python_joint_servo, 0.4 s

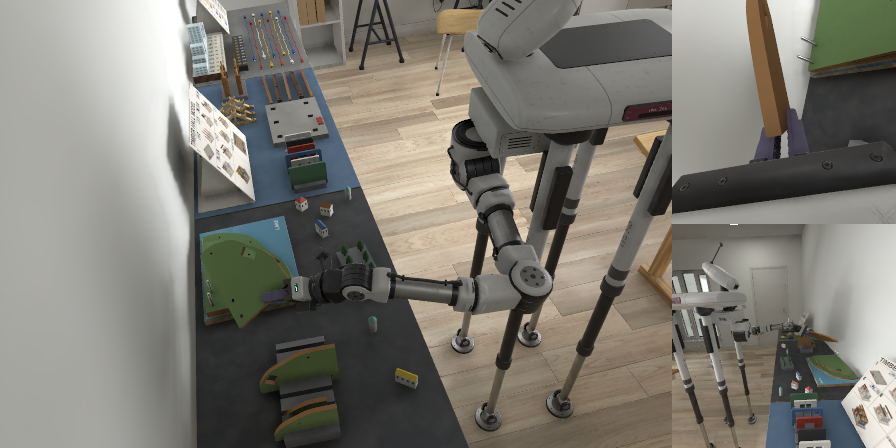R joints -97 80 85 109 -90 -30 66, 789 265 185, 90 -25 -37, -44 -44 -78, 10. Torso joints 599. Base. Camera 637 1021 1084, -2 -74 -68, -99 10 -8
arm.servo_j([-1.691, 1.393, 1.476, 1.906, -1.577, -0.527, 1.147])
arm.gripper.move(0.010)
torso.move(0.599)
base.move(0.000, 0.000, 0.000)

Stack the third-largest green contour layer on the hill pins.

arm.servo_j([-1.588, 1.260, 1.538, 1.886, -1.423, -0.340, 1.385])
arm.gripper.move(0.000)
